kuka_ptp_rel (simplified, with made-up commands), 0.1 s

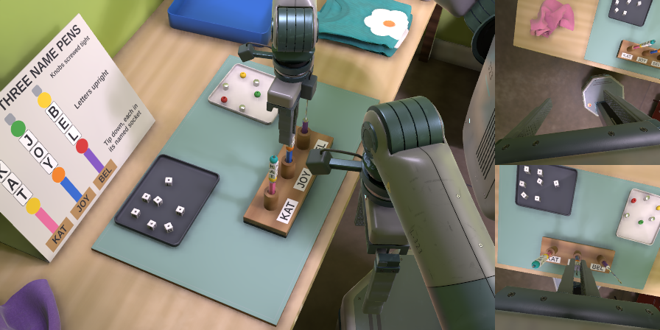R joints 113 29 -109 125 -77 73 -70, 464 -95 154, 0 0 -100, -34 -94 0, 14. L joints 132 62 -94 133 127 -101 73, 363 300 332, 0 0 -100, 0 -100 0, 128. Torso joints 624. Base. Camera 513 771 1098, 2 -64 -77, -100 -3 0

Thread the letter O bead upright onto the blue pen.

R: PTP_REL {A1 -0.01, A2 0.03, A3 -0.02, A4 -0.03, A5 0.01, A6 0.06, A7 -0.05}
R: GRIP(28.7)
